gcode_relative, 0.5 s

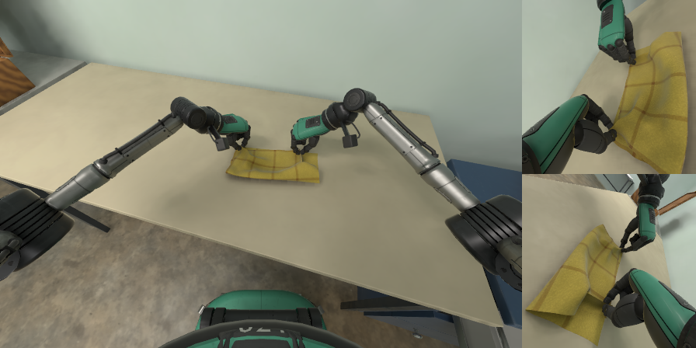R 565 -125 796, 10 -2 -99, 16 99 0, 0, tips 13 41 123, 17 53 124, 7 45 62, -10 43 56, -22 42 51. L 583 67 802, 13 -1 -99, -61 79 -9, 0, tips 16 -41 123, 17 -53 124, 7 -45 63, -10 -42 56, -22 -41 51. Base. Head 0 45. Camera 148 0 1253, 58 0 -81, 0 -100 0

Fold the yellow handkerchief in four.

T1 G91 G1 X-0.8 Y-2.6 Z-1.0
T1 M100 (thumb) -2.5 -20.3 8.6
T1 M100 (index) -4.0 19.2 9.1
T1 M100 (middle) 0.1 -0.3 3.2
T1 M100 (ring) 0.1 -2.3 6.2
T1 M100 (little) 0.3 -0.2 2.2
